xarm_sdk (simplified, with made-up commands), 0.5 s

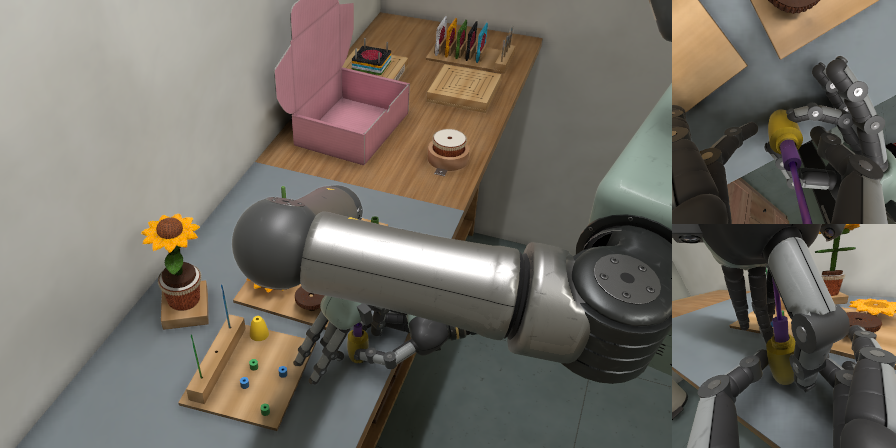R 469 83 36, 74 65 -17, 66 -75 0, 29, tips 0 -24 144, 23 78 145, 0 22 146, -23 78 145. L 475 89 43, -4 -14 -99, -35 -92 15, 61, tips 0 40 145, 23 -103 129, 0 -38 147, -23 -102 129. Base. Camera -27 843 1061, 45 -62 -64, -82 -57 -2
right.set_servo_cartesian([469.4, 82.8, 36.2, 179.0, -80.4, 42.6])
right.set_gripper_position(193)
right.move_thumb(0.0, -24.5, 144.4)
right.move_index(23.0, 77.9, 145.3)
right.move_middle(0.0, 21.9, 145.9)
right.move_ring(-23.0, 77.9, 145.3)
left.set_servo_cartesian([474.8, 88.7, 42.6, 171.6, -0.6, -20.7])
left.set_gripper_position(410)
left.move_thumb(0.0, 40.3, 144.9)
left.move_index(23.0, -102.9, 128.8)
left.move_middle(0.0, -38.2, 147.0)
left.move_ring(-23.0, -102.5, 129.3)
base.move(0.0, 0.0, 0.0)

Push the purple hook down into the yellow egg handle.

right.set_servo_cartesian([469.3, 82.8, 34.5, 179.5, -80.2, 42.1])
right.set_gripper_position(93)
right.move_thumb(0.0, -13.2, 141.2)
right.move_index(23.0, 77.8, 145.4)
right.move_middle(0.0, 2.6, 139.1)
right.move_ring(-23.0, 77.8, 145.4)
left.set_servo_cartesian([473.2, 90.5, 34.1, 171.8, -0.5, -20.7])
left.set_gripper_position(416)
left.move_thumb(0.0, 41.2, 144.9)
left.move_index(23.0, -103.1, 128.5)
left.move_middle(0.0, -38.6, 147.0)
left.move_ring(-23.0, -102.4, 129.4)
